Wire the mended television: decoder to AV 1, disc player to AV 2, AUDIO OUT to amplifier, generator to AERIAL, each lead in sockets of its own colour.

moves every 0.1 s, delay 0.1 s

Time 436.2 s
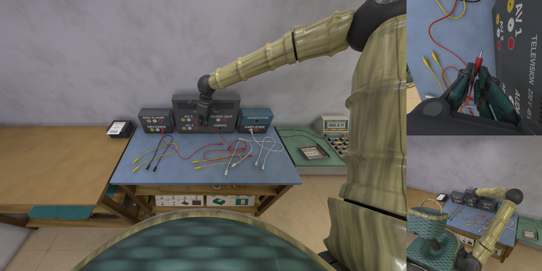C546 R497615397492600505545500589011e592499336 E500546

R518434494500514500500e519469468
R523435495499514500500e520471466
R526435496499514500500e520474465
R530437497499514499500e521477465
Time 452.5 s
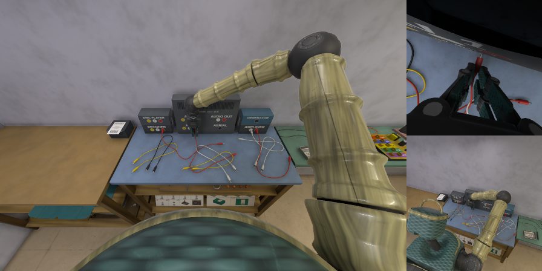C546 R484650408500599512600500500011e574527356 E500546

hold
hold
R500499506502500500500
R500499511
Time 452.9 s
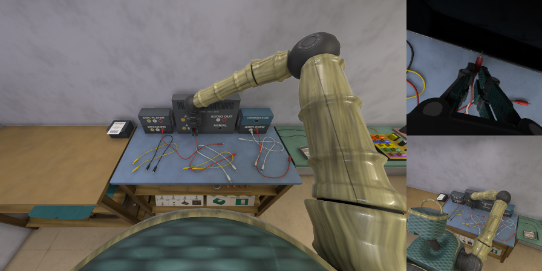C546 R484650409500599512600500500011e574527356 E500546

R500499515503500500500
R500499516
R501499515
hold
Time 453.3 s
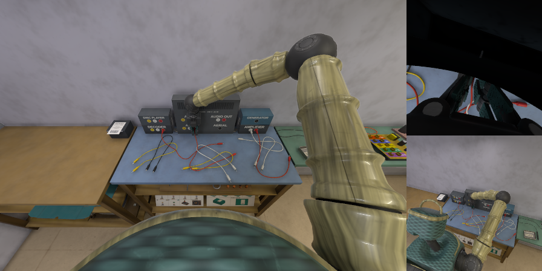C545 R484650411500599511600500500011e573528358 E500546

R501500509504500500500e502499499
R500500504502500500500
hold
R500500504
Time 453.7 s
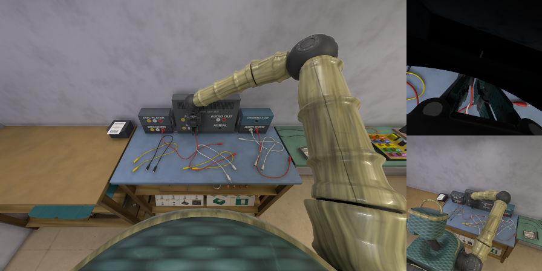C546 R484650410500599511600500501011e574528357 E500546

hold
hold
R500500504501500500515
hold
R500500502
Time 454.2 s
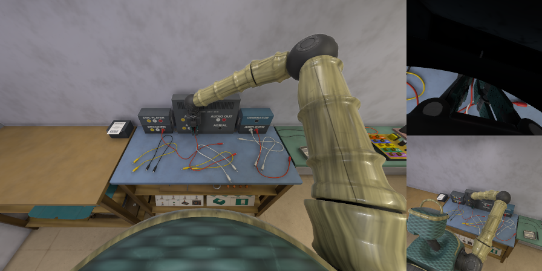C546 R484650411500599511600500500016e574528357 E500546

hold
R500494498
R501484495
R504480487500491500500
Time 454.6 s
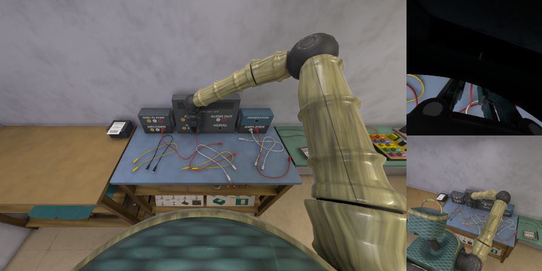C546 R485649411500599513600500500026e574527356 E500546

R509485478499477500500e527494492
R515494473499466500500e537503493
R519501472499460500500e539507493
R518503470499458500500e538508492
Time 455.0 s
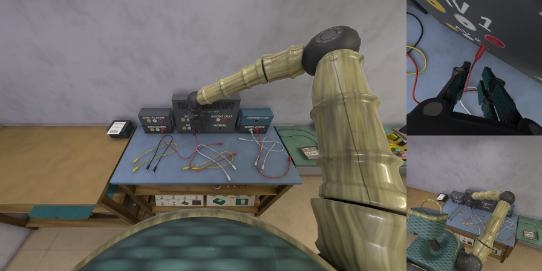C546 R489644401496599512593500537026e588525352 E500546

R517503470499458500500e536510492
R518503470499457500500e535511491
R518503471499457500500e533511491
R518503470499458500500e531512491
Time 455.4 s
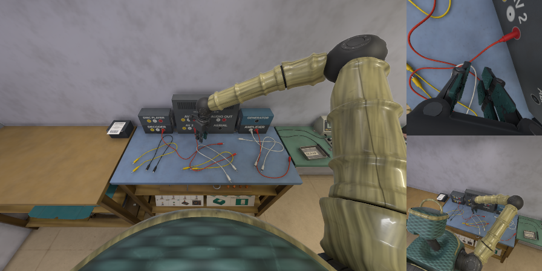C546 R496645390491599507560500580026e600528349 E500546

R518503470500458499500e528511491
R518503470500457499500e526511491
R518502471499457500500e523511491
R518502471499458500500e523508490
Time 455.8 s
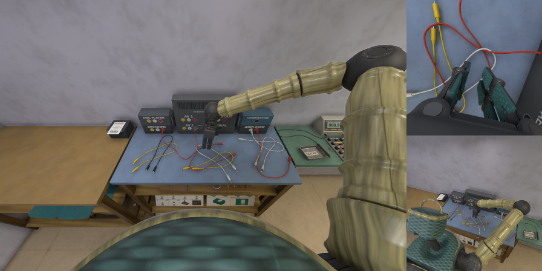C546 R504646377489599501500499600026e612533345 E500546

R518503470500458499500e520508491
R518503470500457499500e519506491
R519503471500457500500e516507491
R519503471500458500500e515506491
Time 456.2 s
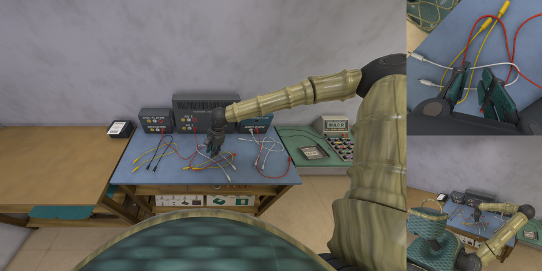C546 R513647363492599494434499576026e623536340 E500546

R519503470500458499500e515504491
R518503470500457499500e513503492
R518503471500457499500e512503492
R518504472499459500500e511502492
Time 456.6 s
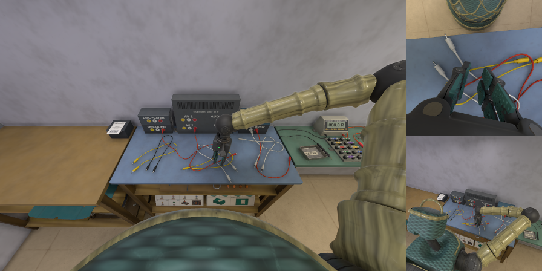C546 R521649350498600491402500522026e630538336 E500546

R518505472499460500500e511502492
R515503477500466500500e508501493
R510503483500475500500e506501495
R505502490500486500500e503501498
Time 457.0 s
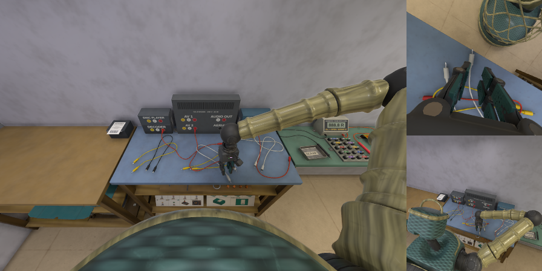C546 R528650341502600491404500473026e633539333 E500546

hold
R500499500500499499500
hold
hold
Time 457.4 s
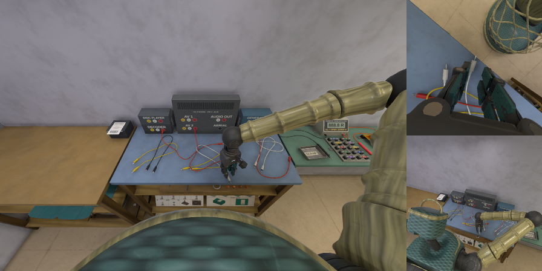C546 R530651338504600492408500460026e634539333 E500546

hold
R500508504500502500500
R501517509500504500500
R501521509
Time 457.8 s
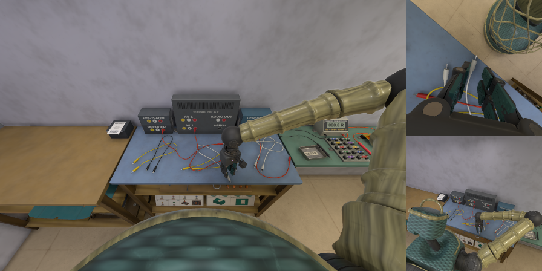C546 R530652339504600492408500461026e633539334 E500546

R500520507500502500500e498514506
R500517503
R500513500
R500507500
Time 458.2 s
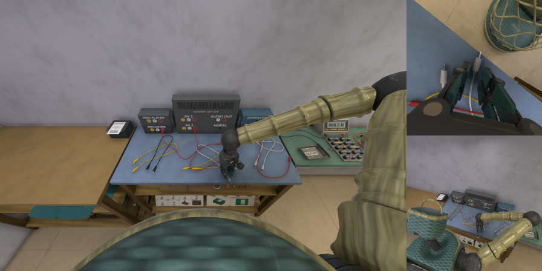C546 R530661342504600491406500465026e632545336 E500546

hold
hold
R500501500500500500474
hold
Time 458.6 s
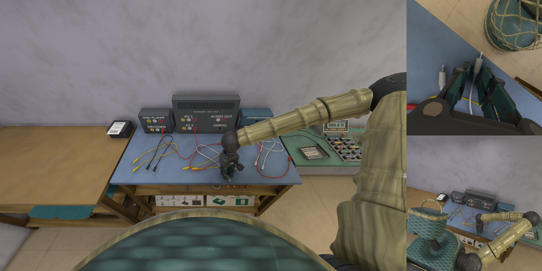C546 R530662342503600491406500465026e632545337 E500546

hold
hold
hold
hold
